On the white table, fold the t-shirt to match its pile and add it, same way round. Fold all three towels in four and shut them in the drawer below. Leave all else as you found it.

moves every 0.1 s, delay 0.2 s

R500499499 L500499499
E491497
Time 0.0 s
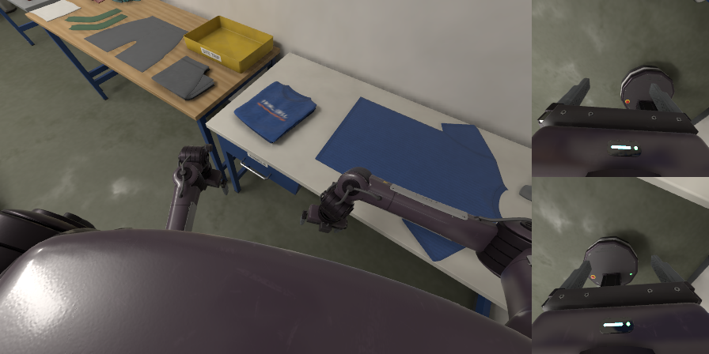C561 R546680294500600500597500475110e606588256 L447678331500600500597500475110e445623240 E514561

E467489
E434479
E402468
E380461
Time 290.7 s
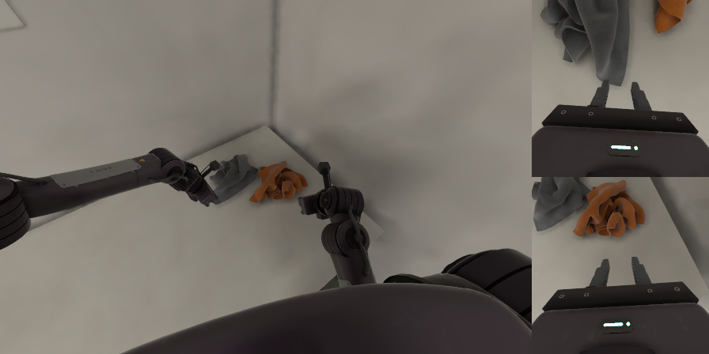C552 R533641330486584553597500525040e551620215 L452667350522594528558511419040e401563277 E485552

hold
L500506500
L500513502
L501516502
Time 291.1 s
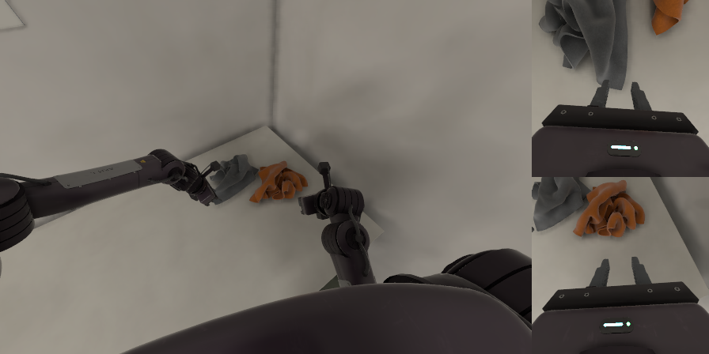C552 R533641330486584553597500525040e551620215 L452667351523593528557511418040e401563277 E485552

L500515503
L500514503
L500513502
L501507501
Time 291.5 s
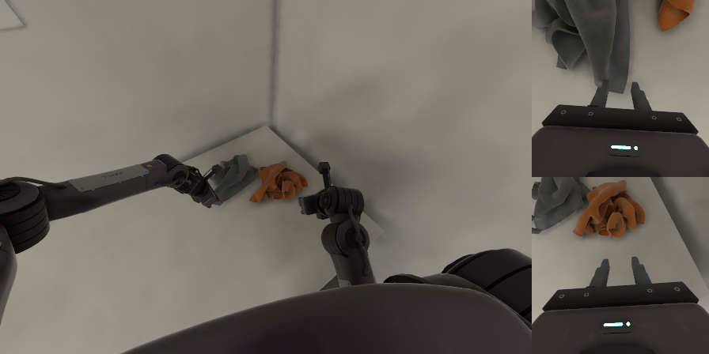C552 R533641330486584553597500525040e551620215 L452674352523593528557510418040e405568278 E485552

L501502499500500500494
L500501500
L499501501500500500488
L498501502
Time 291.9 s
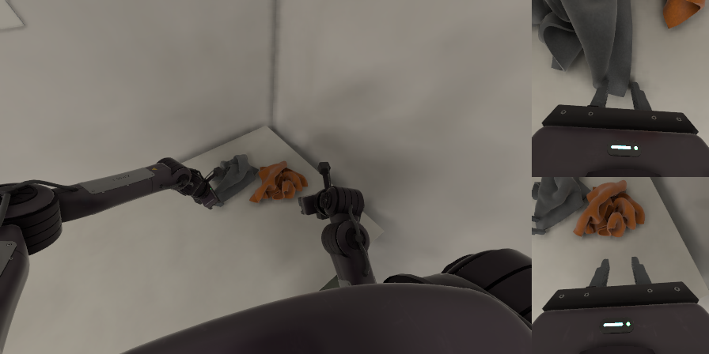C552 R533641330486584553597500525040e551620215 L452677353523593528557510418040e406569279 E485552

L497500503500500501490
L497500503500499501490
L498500502500500500494
L498500501
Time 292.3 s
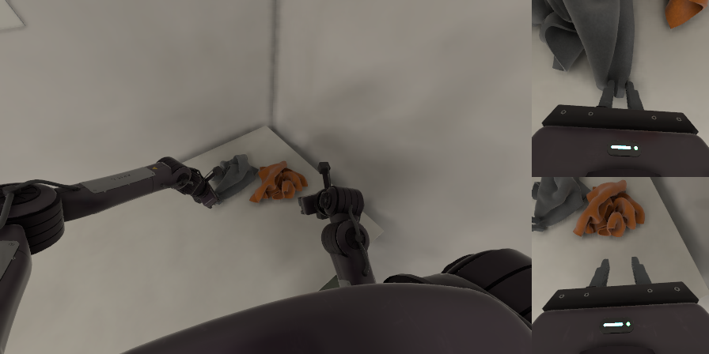C552 R533641330486584553597500525040e551620215 L451677354522594527557510418018e407570280 E485552

L498500501501500500493
L498500502500500500493
L498500503
hold
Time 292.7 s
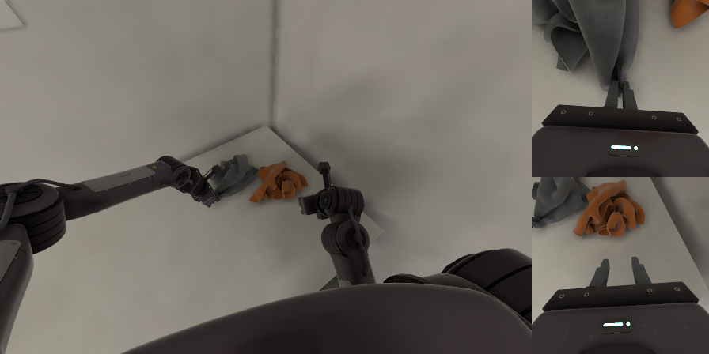C552 R533641330486584553597500525040e551620215 L451677355522593528557511418006e407570280 E485552

hold
hold
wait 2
L497491495
L495483492e488487496
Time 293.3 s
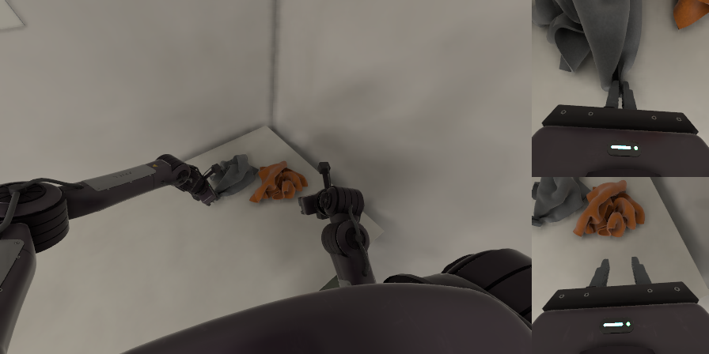C552 R533641330486584553597500525040e551620215 L450677356522594527557510418006e408570280 E485552

L495478491e486484495
L496480490e488486495
L498487494
hold
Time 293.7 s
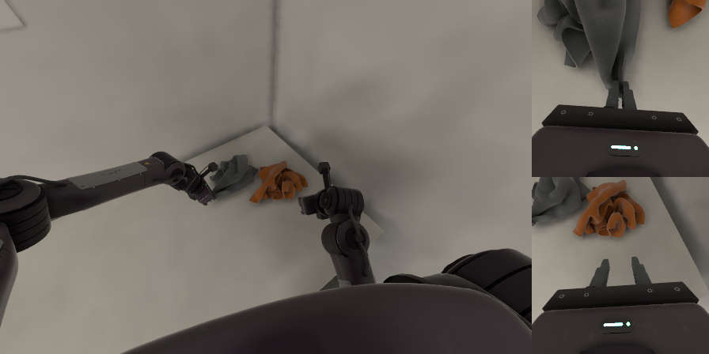C552 R533641330486584553597500525040e551620215 L448670353522593528557511418006e402564277 E485552

hold
L500500499
hold
hold
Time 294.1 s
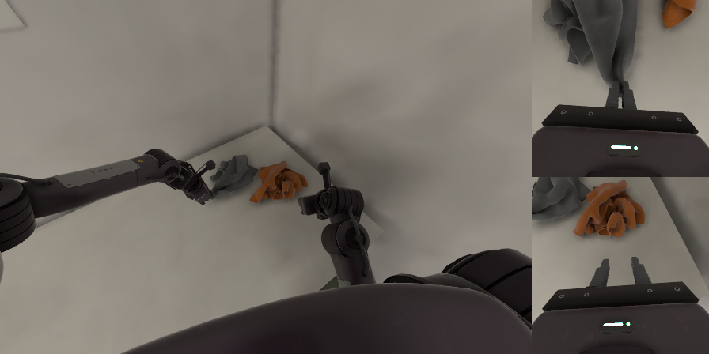C552 R533641330486584553597500525040e551620215 L448668353522594527557510418006e401563277 E485552

hold
hold
hold
hold
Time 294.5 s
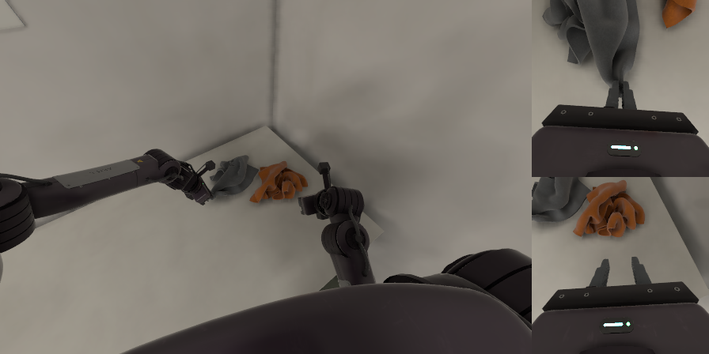C552 R533641330486584553597500525040e551620215 L448668352522594527557510418006e401563277 E485552

hold
hold
hold
hold
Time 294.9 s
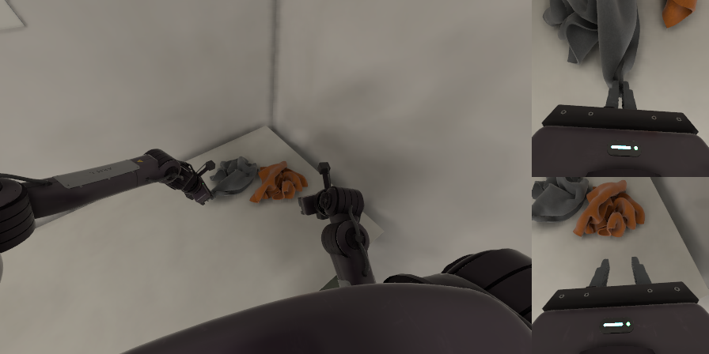C552 R533641330486584553597500525040e551620215 L448668352522594527557510418006e401563277 E485552

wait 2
L495495488501498500500
L489491476501497500500
L486490471500497500500
L486491471500497500500
L486492472500498500500
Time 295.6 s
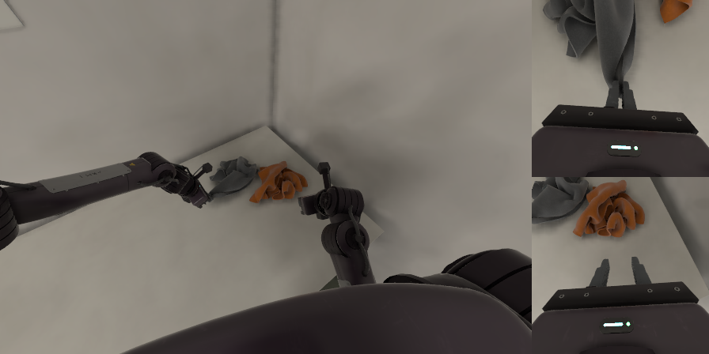C552 R533641330486584553597500525040e551620214 L444666346521593529559511420006e393561271 E485552

L487492473499498500500
L487491473499497500500
L488492471500497500500e483493478
L492495469500497500500e486494480
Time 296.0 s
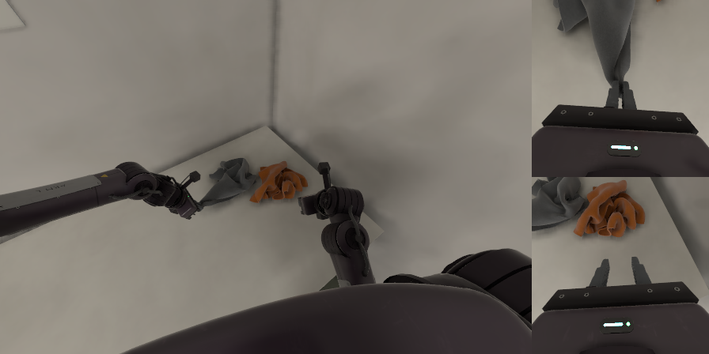C552 R533641330486584553597500525040e551620215 L438662334520593529562511422006e384558261 E485552

L497497467500497500500
L499499466500497500500
L499500466500497500500
L499500467500497500500
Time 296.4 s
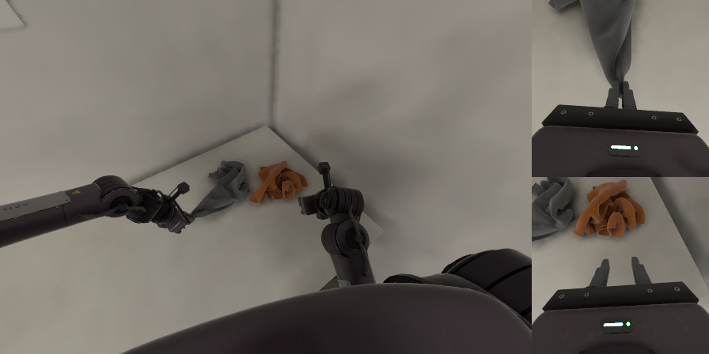C552 R533641330486584553597500525040e551620215 L435660321519593530566511426006e377556251 E485552

L499500467500497500500
L499500466499496500500e492498479
L499500466499496500500
L499499467500497500500
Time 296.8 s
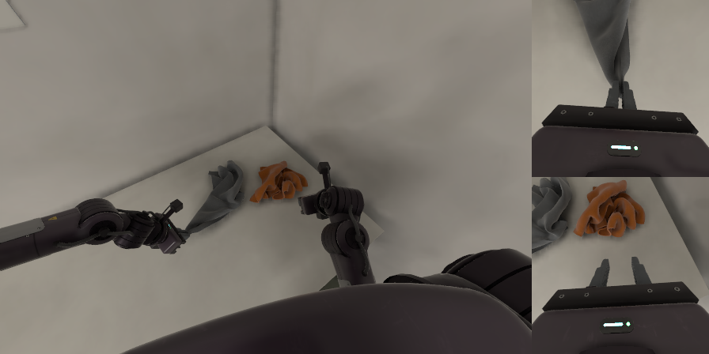C552 R533641330486584553597500525040e551620215 L434661304517593531570511430006e373557241 E485552

L499500466500497500500
L499500466500497500500
L499500466500497500500
L498499467500497500500
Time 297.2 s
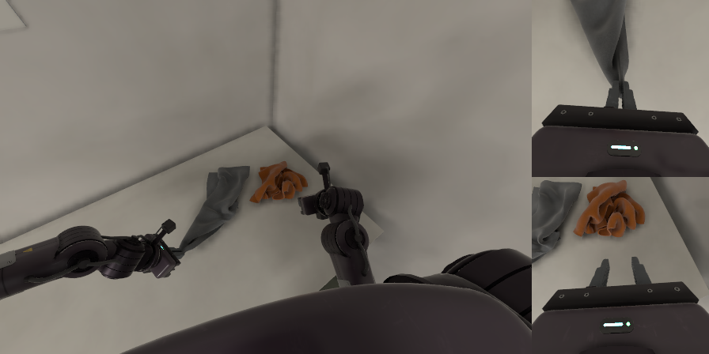C552 R533641330486584553597500525040e551620215 L433661290516593532573511433006e370557228 E485552

L499499469500497500500
L500499480
hold
hold
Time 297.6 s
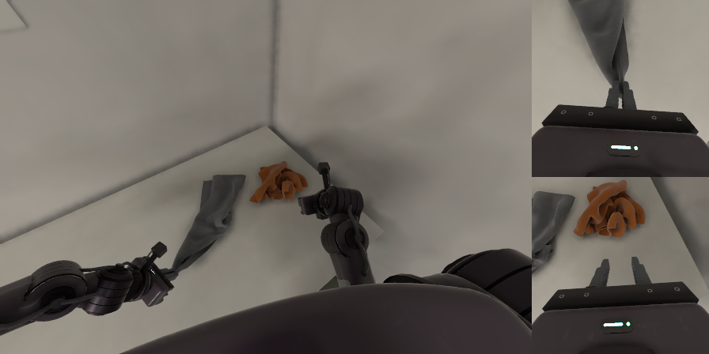C552 R533641330486584553597500525040e551620216 L432661278514593533576511436006e369557216 E485552

hold
hold
hold
hold
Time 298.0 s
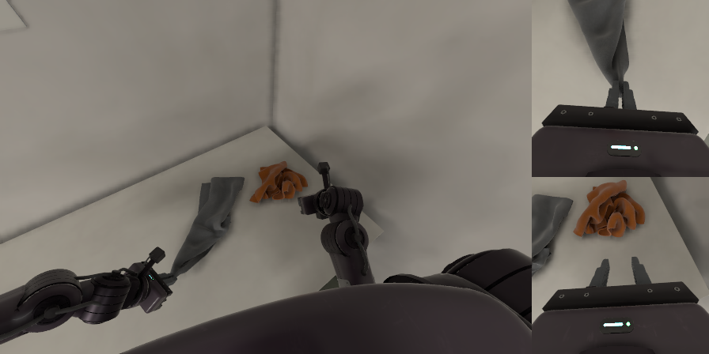C552 R533641330486584553597500525040e551620215 L432661278515593532576510436006e369557215 E485552

L502500499
hold
hold
hold
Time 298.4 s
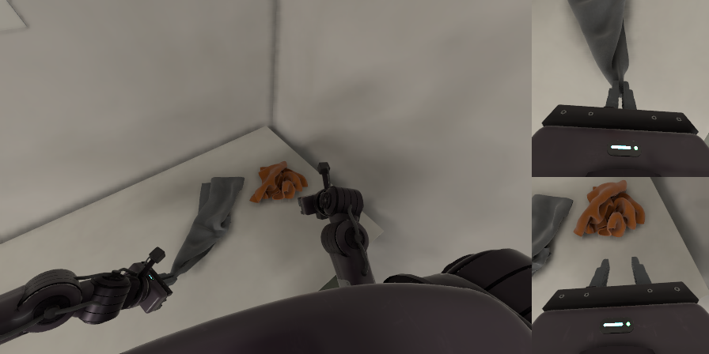C552 R533641330486584553597500525040e551620216 L432661278515593532576510436006e369557216 E485552

L502486513505505502500
L504473527509511504500
L505469533510513505500
L506470534510514505500
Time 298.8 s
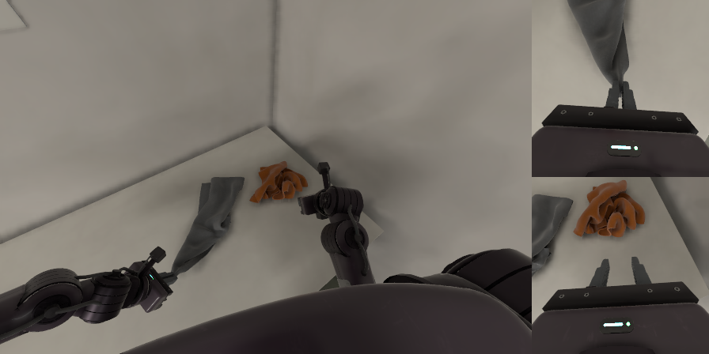C552 R533641330486584553597500525040e551620215 L433657282515592536572515432006e369556216 E485552

L505470533510514505500
L505469532511513505500
L506469532511513504500
L506469531511514504500
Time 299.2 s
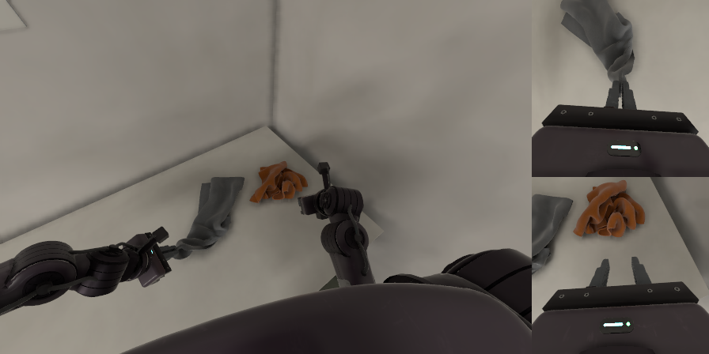C552 R533641330486584553597500525040e551620215 L435642298517586548553533422006e368554219 E485552

L505469532511514505500
L505469532510513505500
L506469532510513504500
L505471529510513504500
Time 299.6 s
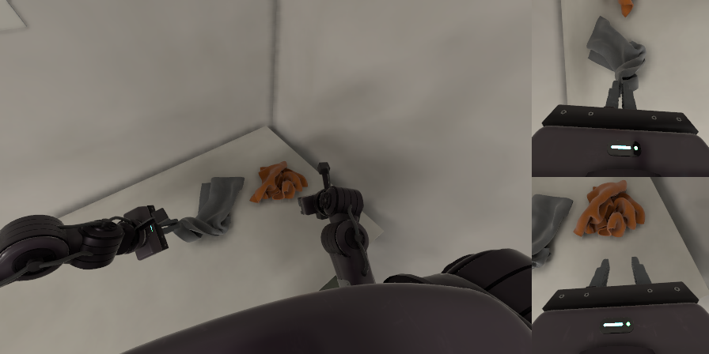C552 R533641330486584553597500525040e551620215 L436630311522580556535547419006e369552223 E485552

L504481517507508503500
L502493505
hold
hold
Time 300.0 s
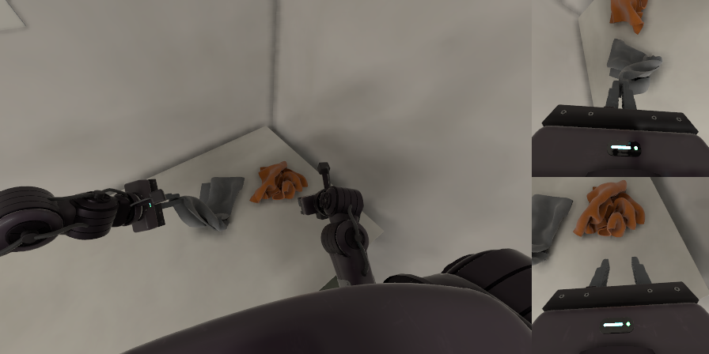C552 R533641330486584553597500525040e551620215 L438621321527574561521558421006e369551225 E485552

hold
hold
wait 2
B499500502
B495503511
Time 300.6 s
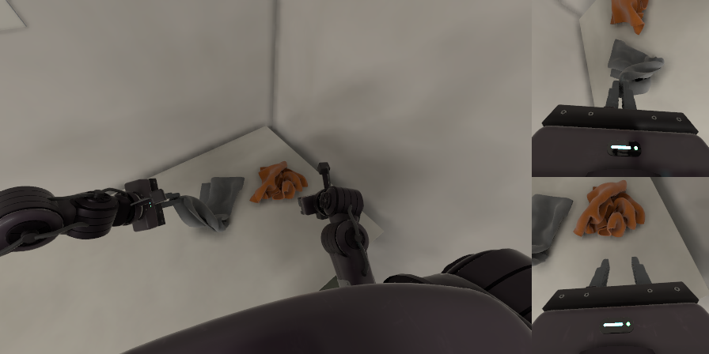C552 R533641330486584553597500525040e551620215 L438621321527574562521558421006e369551225 E485552

B488506526
B480510542
B473512555
B469514563
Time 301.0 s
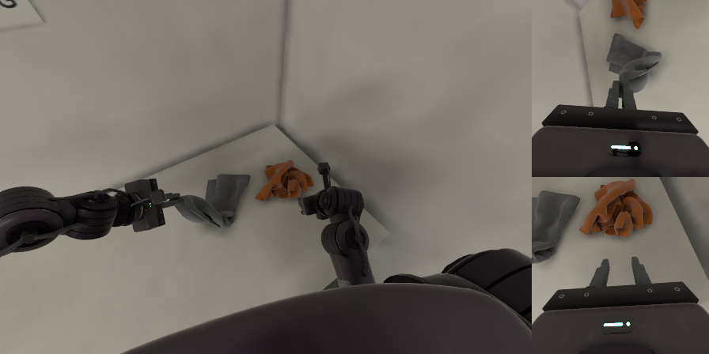C552 R533641329486584552597501525040e550620213 L438621320527574561521557421006e368551223 E485552

B469514565
B471514562
B475512553
B481509541
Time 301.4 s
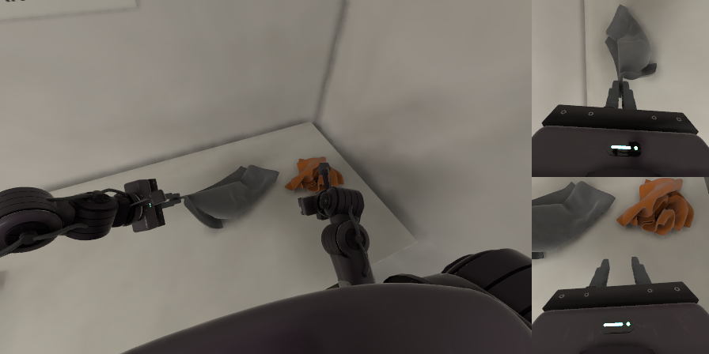C552 R534641330486584553597500525040e551620216 L438621321527574562521558421006e369551226 E485552

B488505525
hold
hold
hold
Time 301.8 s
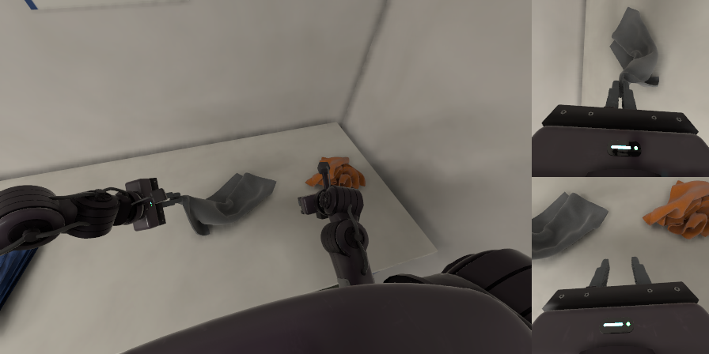C552 R534641331486584553597500525040e551621217 L438621322527574562521558421006e369551227 E485552

hold
L500498497500500500500
hold
hold
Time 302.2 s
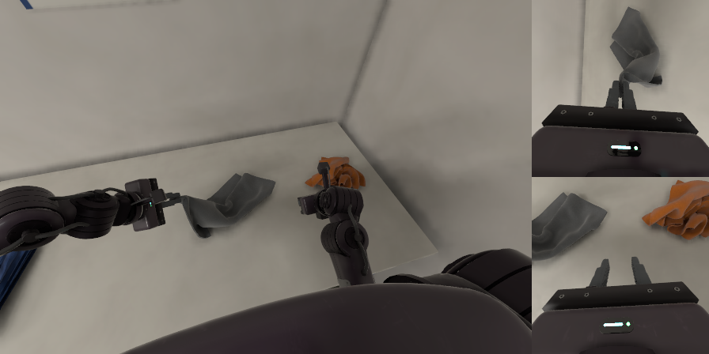C552 R533641330486584553597500525040e551620215 L438621321527574561521558421006e369551225 E485552

hold
hold
hold
hold
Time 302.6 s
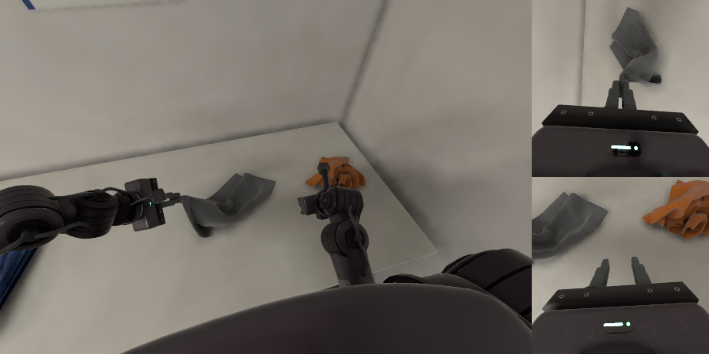C552 R533641330486584553597500525040e551620215 L438621321527574561521558421006e369551225 E485552

hold
hold
hold
R501499499 L501498500
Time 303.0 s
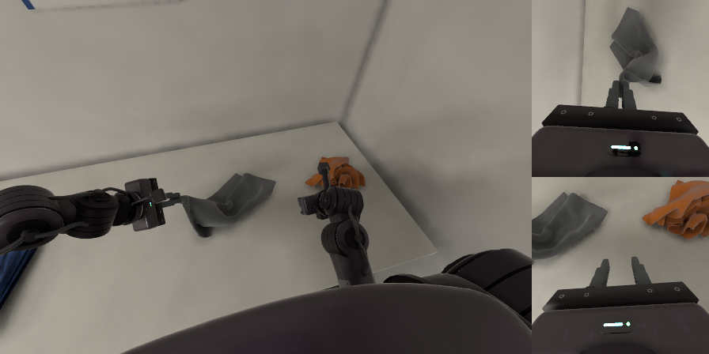C552 R533641330486584553597500525040e551620215 L438621321527574561521558421006e369551225 E485552

R501495499e500496501 L501494499e500495501
R501488499e500489501 L501488499e500488501
R501481499e500483502 L501481499e500482501
R502476499e503481504 L501476499e500479501
R501474500e505481505 L502473499e500478501
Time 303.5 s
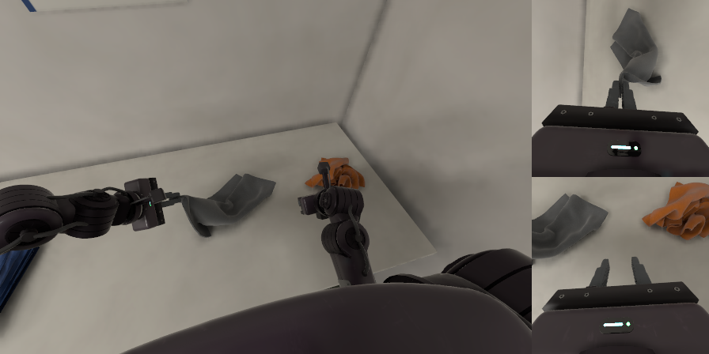C552 R533640330486584553597500525040e551620215 L438620321527574561521558421006e369551225 E485552

R501477500e503481503 L501475499e500479501
R502480499e500481502 L501479499e500480501
R501480499e499481501 L501480499e500480501
R500480499e500481501 L501480499e500481502
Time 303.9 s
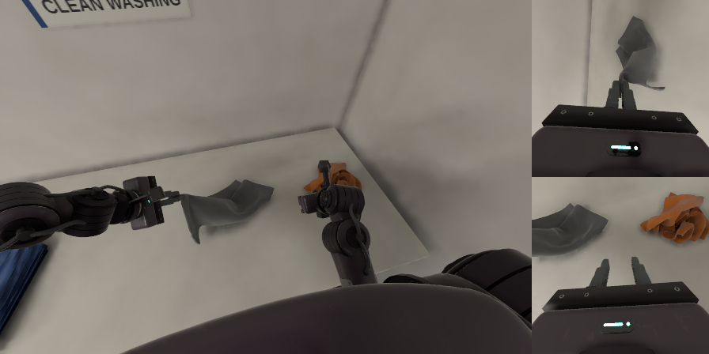C552 R533639330486584553597500525040e552620216 L438619321527574561521558421006e369549225 E485552

R501481499e500481501 L501480499e500481502
R501481499e498481501 L501481499e500481502
R502480499e499481502 L501480500e500481501
R501480499e499480502 L501480499e500480502
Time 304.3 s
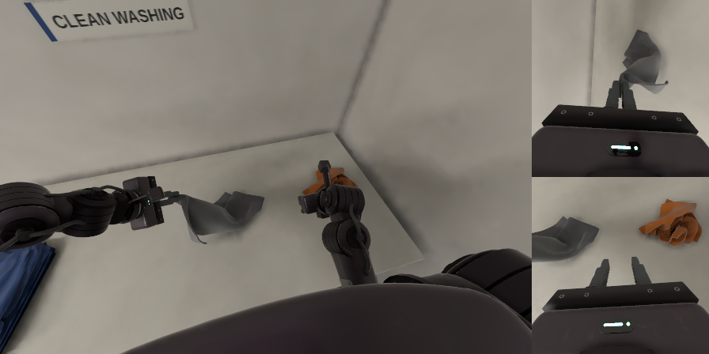C552 R533639330486584553597500525040e552620216 L438619321527574561521558421006e369549225 E485552

R501481500e499479500 L501480499e500480502
R501485499e495479498 L502484499e500481502
R502492499e495486499 L502491499e500488502
hold
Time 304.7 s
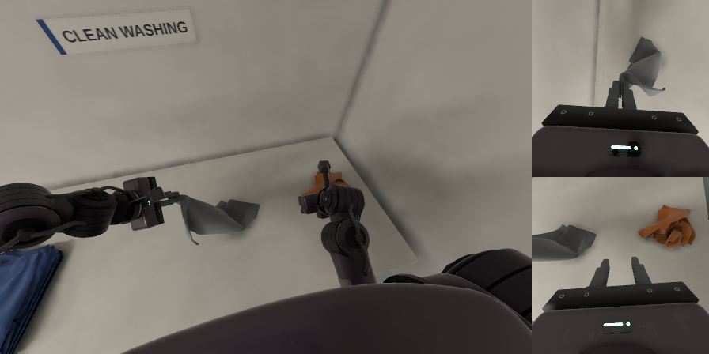C552 R533640330486584553597500525040e551619215 L438620321527574561521558421006e369550225 E485552

R501500499
hold
hold
hold
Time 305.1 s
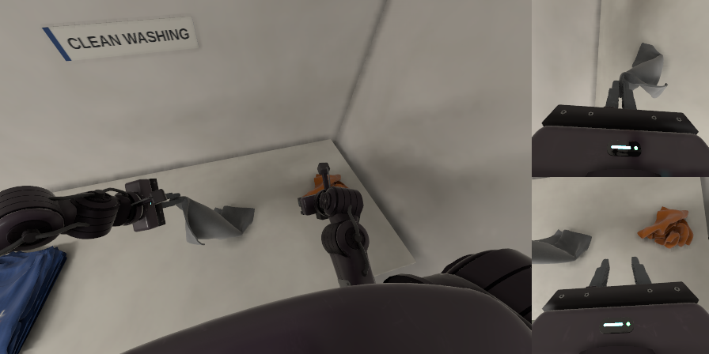C552 R533641330486584553597500525040e551620215 L438621321527574561521558421006e369551225 E485552

hold
hold
hold
hold
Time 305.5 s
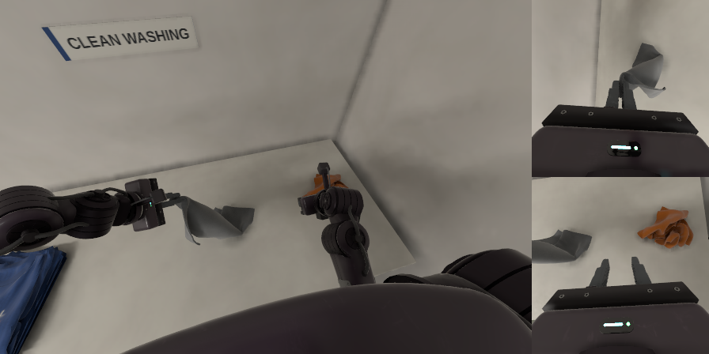C552 R533641330486584553597500525040e551620215 L438621321527574561521558421006e369551225 E485552

hold
hold
hold
hold
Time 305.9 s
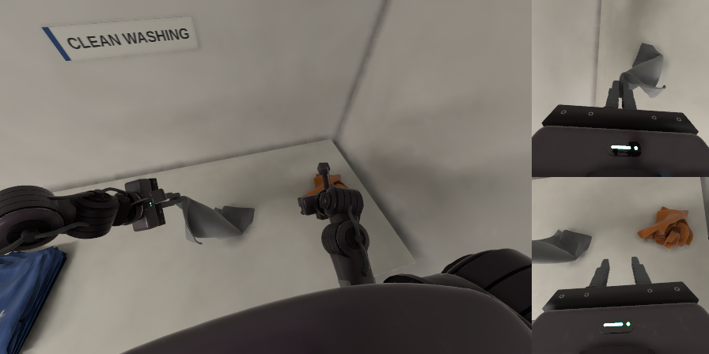C552 R533641330486584553597500525040e551620215 L438621321527574561521558421006e369551225 E485552

hold
L501487504505501500500
L502475508509502500500
L502470509510503501500
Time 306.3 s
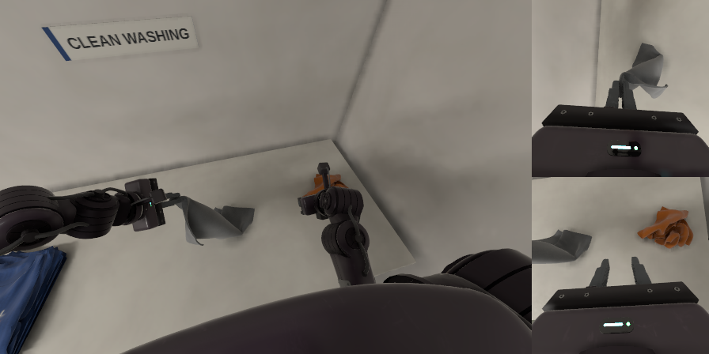C552 R533641330486584553597500525040e551620215 L438620321527574562521558421006e369551224 E485552

L502470510511503501500
L502471510511503500500
L503471510511503500500
L502471510511503500500
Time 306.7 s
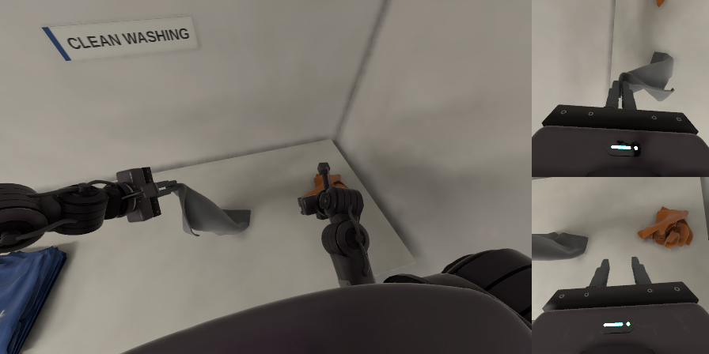C552 R533641330486584553597500525040e551620215 L438608326530563572517570431006e368551220 E485552

L502470509511503500500
L503471509511503500500
L503471509511503500500
L502471509510503500500
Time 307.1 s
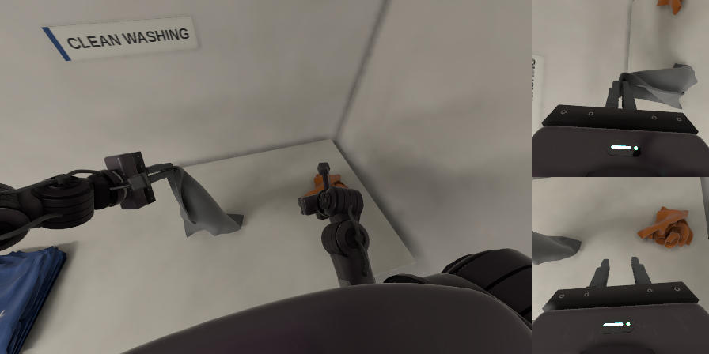C552 R533641330486584553597500525040e551620215 L439595331533551579514580442006e368550217 E485552

L502472508510503500500
L502482505
L502494501502500500500
L502499499501500500500
